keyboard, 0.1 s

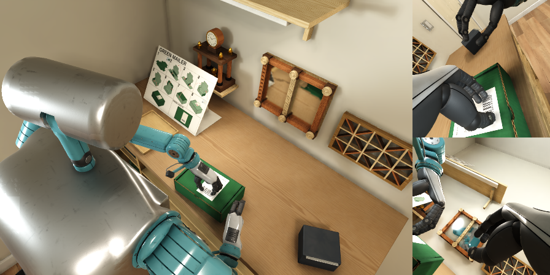R 108 856 479, 30 42 86, 14 -91 40, 20, tips 16 29 124, 21 64 126, 4 64 125. L 6 914 589, 4 100 -1, -94 4 33, 29, tips 15 -24 124, 21 -68 126, 4 -68 125. Base. Camera 1000, 0 73 69, 100 0 0

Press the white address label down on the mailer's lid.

L> d3 w4 x1
